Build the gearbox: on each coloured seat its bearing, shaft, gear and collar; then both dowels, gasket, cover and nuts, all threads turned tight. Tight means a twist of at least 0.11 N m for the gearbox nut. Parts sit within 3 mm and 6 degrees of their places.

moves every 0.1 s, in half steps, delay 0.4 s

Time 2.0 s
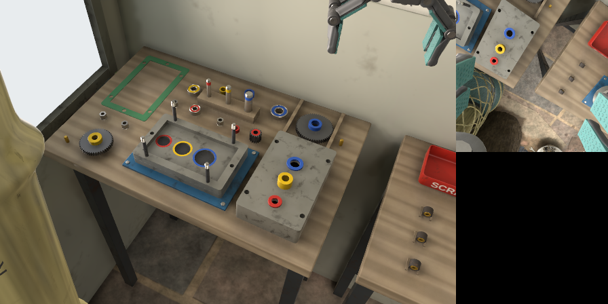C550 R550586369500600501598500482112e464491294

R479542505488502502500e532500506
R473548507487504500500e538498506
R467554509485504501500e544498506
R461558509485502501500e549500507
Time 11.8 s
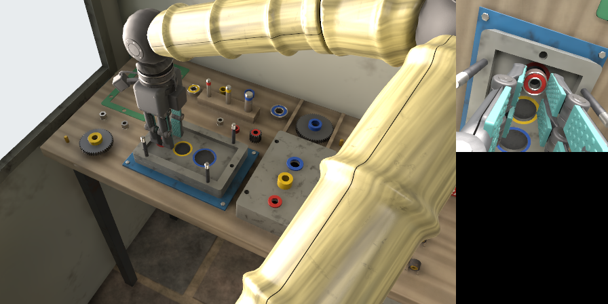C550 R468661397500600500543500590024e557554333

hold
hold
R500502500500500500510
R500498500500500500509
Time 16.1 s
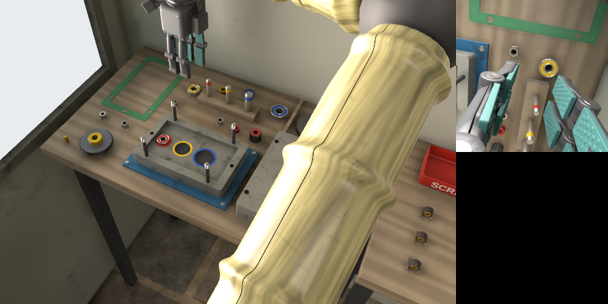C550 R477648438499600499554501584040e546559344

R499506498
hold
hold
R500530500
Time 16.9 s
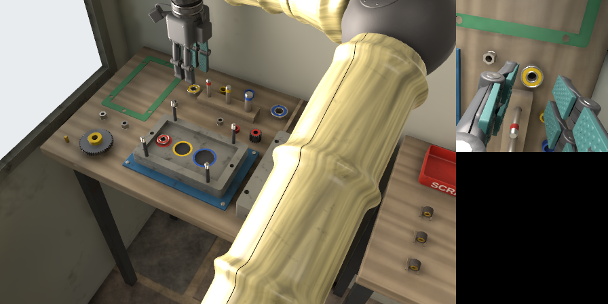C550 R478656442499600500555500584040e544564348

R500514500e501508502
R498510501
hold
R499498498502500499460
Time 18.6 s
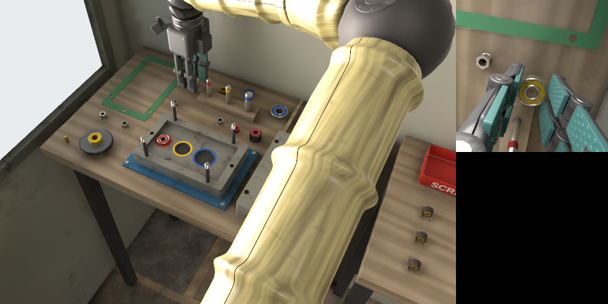C550 R478660441500600501554499584029e544566348

R496470396498494501500e545466445
R494488390497494499500e545474447
R494508388497496499500e543484452
R496526394498496501500e540494457
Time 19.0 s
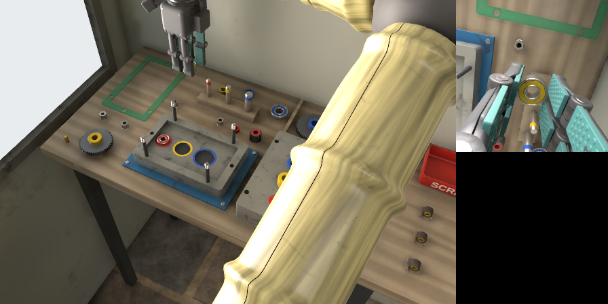C550 R478642431500600501551499586029e550554339

R498552412498494501500e531508475
R496570434498494501500e521518493
R495572461498496501500e511524507
R499558484e504522511
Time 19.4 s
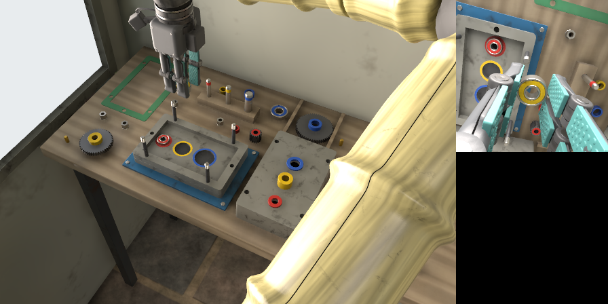C550 R476638408501600501548499588029e559548327

R500542494e500518513
R499530498500498500500
R497516499
hold
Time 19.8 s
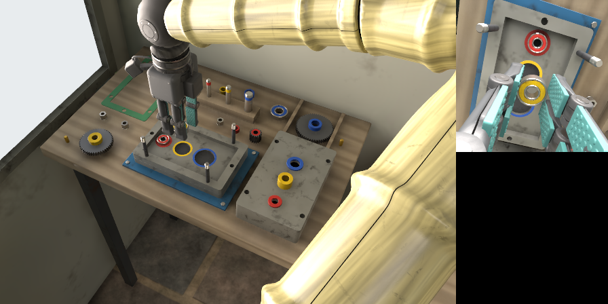C550 R476651393500600501544499590029e564551325

hold
hold
R500510500
R502518499
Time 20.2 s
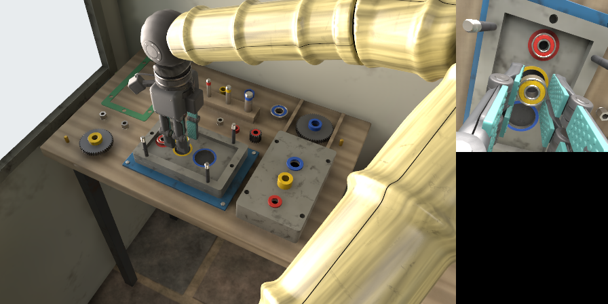C550 R476658393500600500544500590029e564554327

R500518500
R500512500
R499508498
R499508498
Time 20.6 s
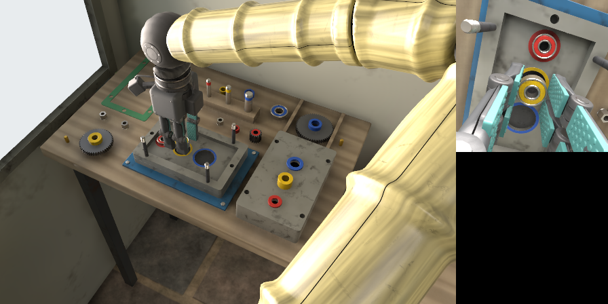C550 R476660393500600500544500590029e564554327

hold
hold
R498502501500490500500
R498502501500482500500e507514502
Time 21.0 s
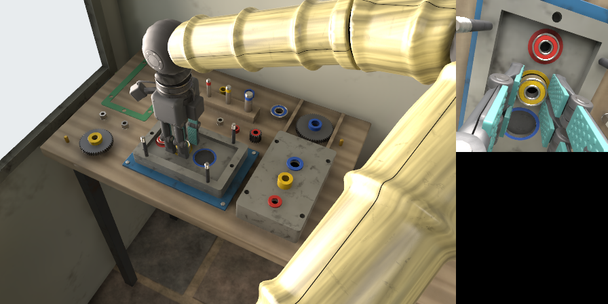C550 R476662393500600500544499590029e564555328

R498500501500500500500
R500500500501522502500
R498500501500516500500
R498502501500500500500
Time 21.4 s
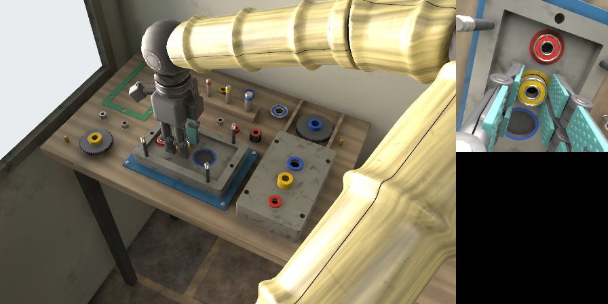C550 R476662393501600500539499592029e563555328

hold
R500502500
R500502500500498500500
hold
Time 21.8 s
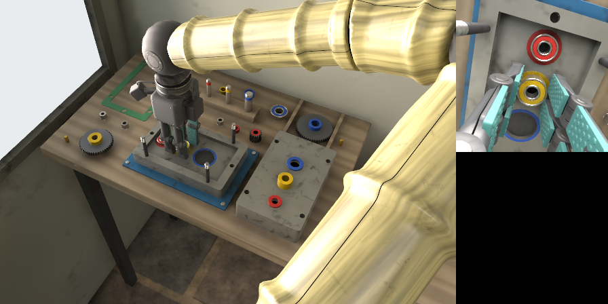C550 R476663393500600500545500589029e564555328

hold
R500500500500498500510
R500498500500500500508
R500488500500500500500
R500480500
R499484498
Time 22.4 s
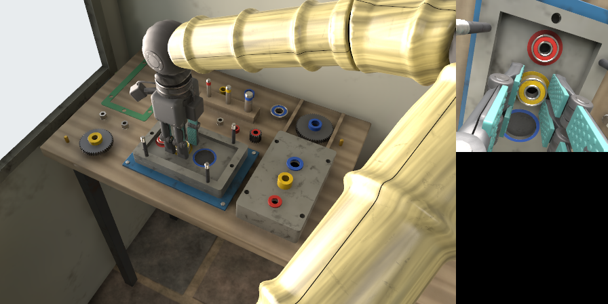C550 R476663393500600500544500590029e564556328

hold
hold
R500500500498500501475
hold
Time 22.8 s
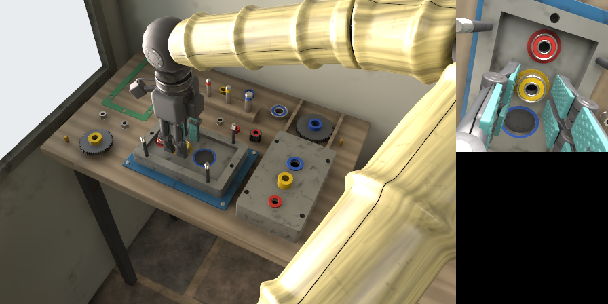C550 R476660393500600500544500590037e564554327

R500500500500500500500
hold
R498502501
R498506501
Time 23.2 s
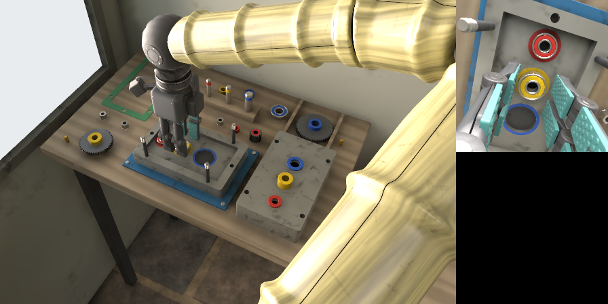C550 R476660393500600500544500590032e564554327

R500514500
R500516500
R500516500e502512506
R500520500e502512506
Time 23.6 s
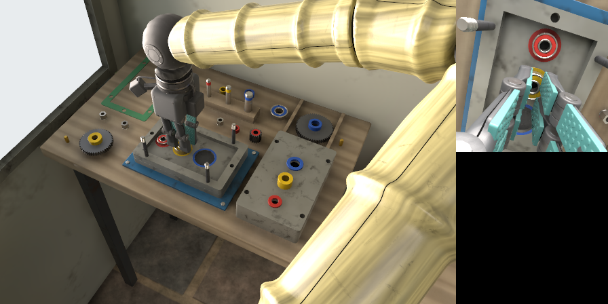C550 R476660393500600500544500590012e564554327

R500528500e499514509
R500530500e499514509
R500534500
hold
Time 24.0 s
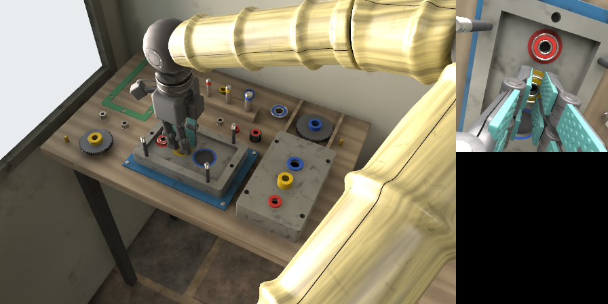C550 R476662393500600500544500590012e564556328

hold
R500516500
R500498500
R500480500
R501458502e506486487
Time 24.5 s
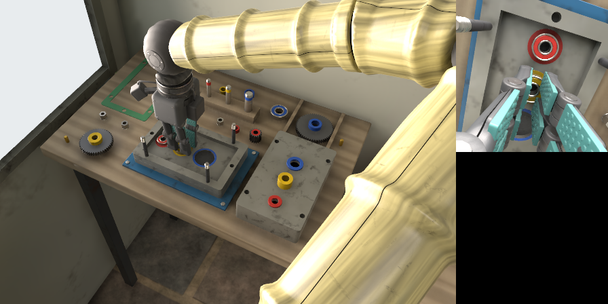C550 R476662393500600500544500590012e564556328

R508434506e511482477
R523424513e513478470
R546428531e521484468
R567442543e526496470
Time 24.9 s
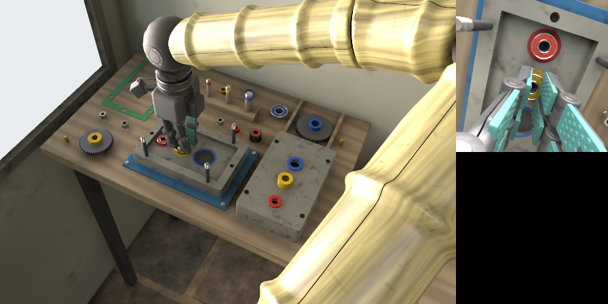C550 R476658393500600500544500590012e564554326

R581466553e526508476
R589488556500500500537e526518483
R591504558e523526492
R591514558e520528497
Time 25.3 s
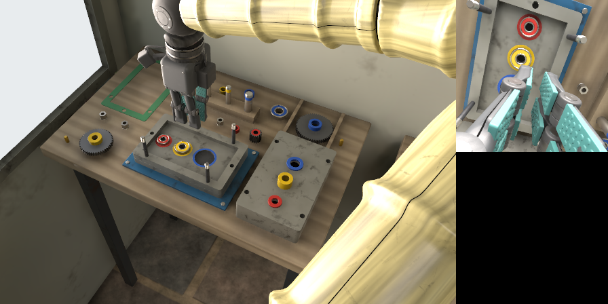C550 R483644397500600500544500590012e567551321

R589520556e515528501
R587524557e512530504
R584528554e509530508
R576532548e508530510
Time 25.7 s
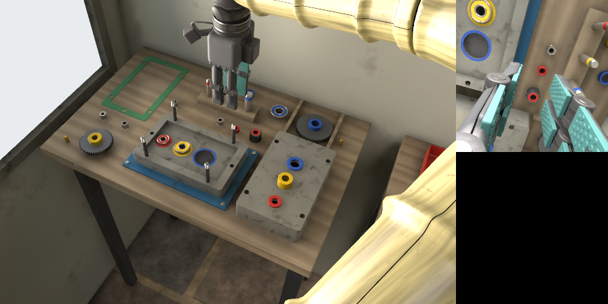C550 R505643411499600500544501590049e574556317

R557534536
R535536522
R514532510
R503526503
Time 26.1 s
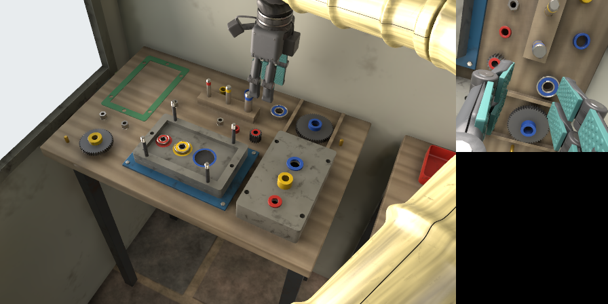C550 R523648422499600499544501590049e576563318

R498516501
hold
hold
hold
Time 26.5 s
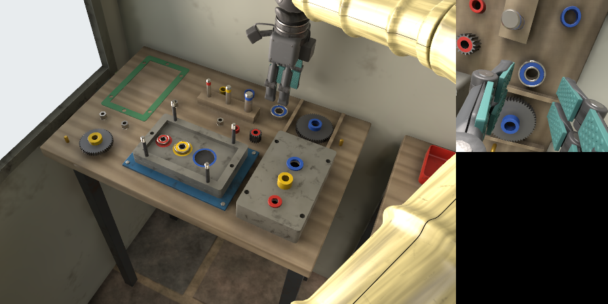C550 R528655425499600500544501590049e577565320

hold
R499530498
R499556498499500498500e502526512
R497556499
R498538501
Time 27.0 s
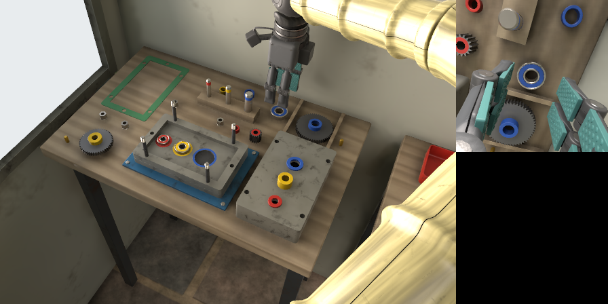C550 R528656425500600500544500590049e577566320

R497520499
R497512499
R500508500
hold
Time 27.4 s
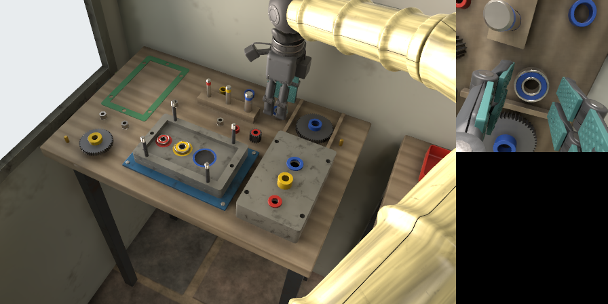C550 R528666425500600499544500590049e577570322

hold
R497498499500500500460
R497498499500500500460
R500498500500500500460
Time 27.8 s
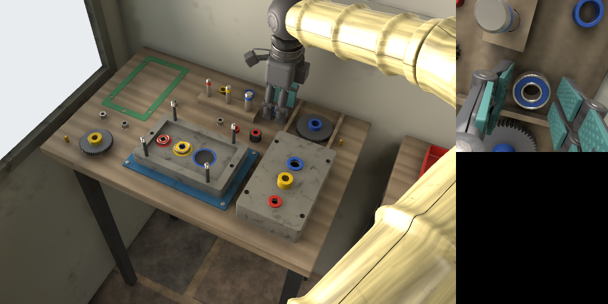C550 R528668425500600500544500590049e576571323

R500500500500500500462
hold
hold
hold
hold
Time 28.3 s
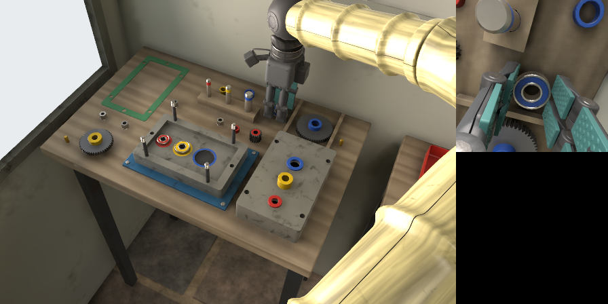C550 R528668425500600500544500590037e577571323

R497482499
R497462497
R490440491e503478484
R482426483e504472480
R466420469e502464476
R452422457
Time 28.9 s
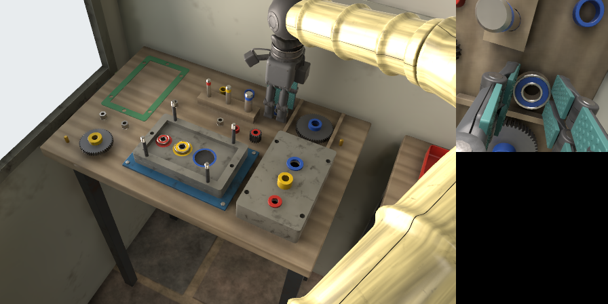C550 R528667425500600500544500590037e576570323

R441434446
R435444440
R432454437e499470479
R429462433e500474481
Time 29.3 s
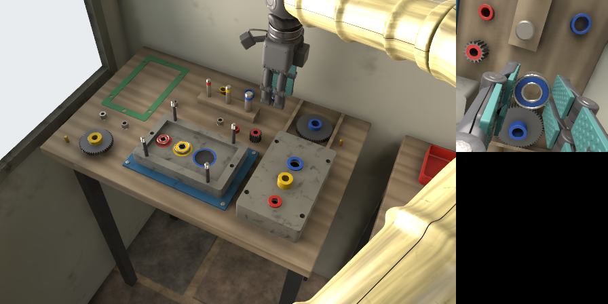C550 R524653421500600500544500590037e577564318

R426474430e495472485
R425486428e492476490
R426510432e492486501
R435536440e491496510
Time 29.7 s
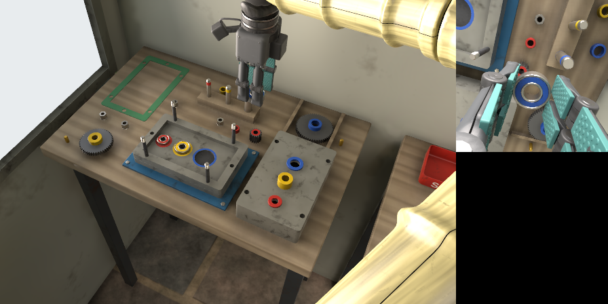C550 R511640409501600500544499590037e577555313

R451562455e492510520
R469576470e494522525
R485570486e497522522
R494554496e499520517
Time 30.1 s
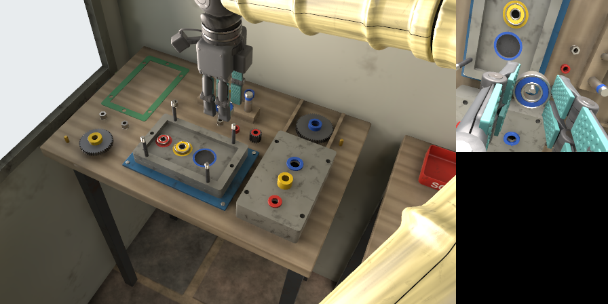C550 R493639392501600500544499590037e575550311

R499536498
R499524498
R499514498
hold
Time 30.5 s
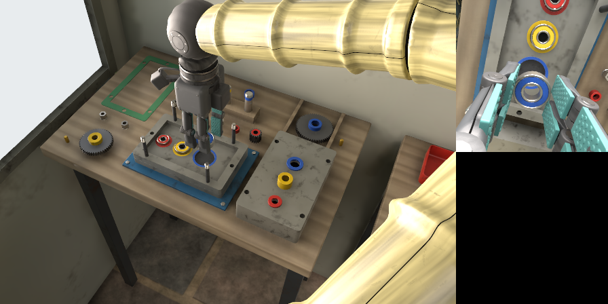C550 R488652387500600500544500590037e574553315

hold
hold
R498508501
R496518501
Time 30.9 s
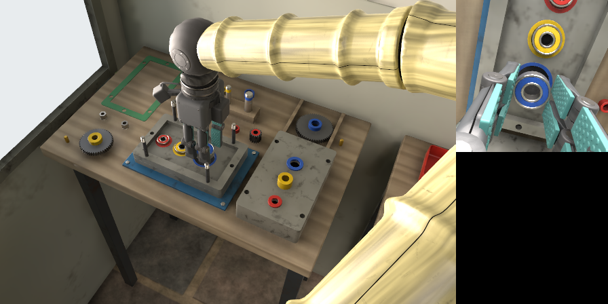C550 R488658387500600500544500590037e574555317

R496518501
R498512501
R500508500
R500508500
hold
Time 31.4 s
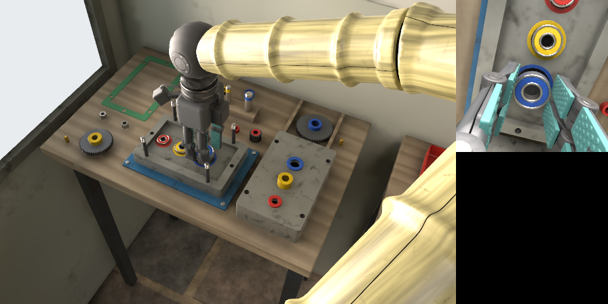C550 R487660387500600499544500590037e573556318

hold
R500504500500488500500e504510501
R500502500500482500500
R500502500500500500500
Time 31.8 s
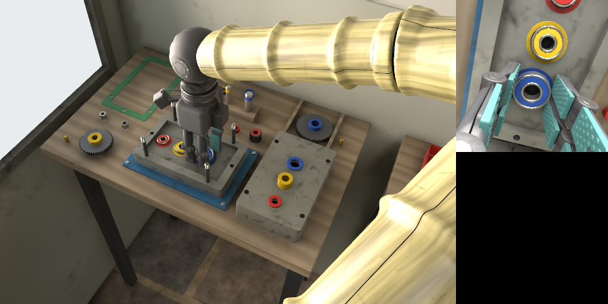C550 R487662387500600500544500590037e573557319

R500502500500522500500
R499504498499516498500
R500504500500500500500
R500504500498494501500
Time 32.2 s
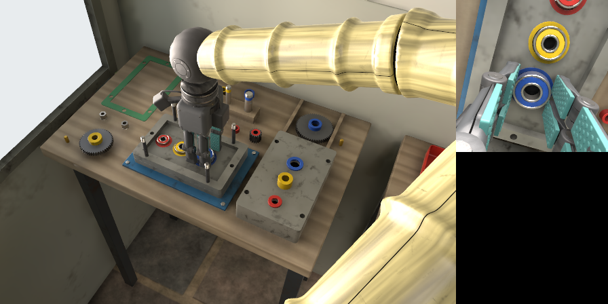C550 R487662387500600500538500593037e574558318

hold
hold
R499502498500488500500
R499502498500482500500e506510500
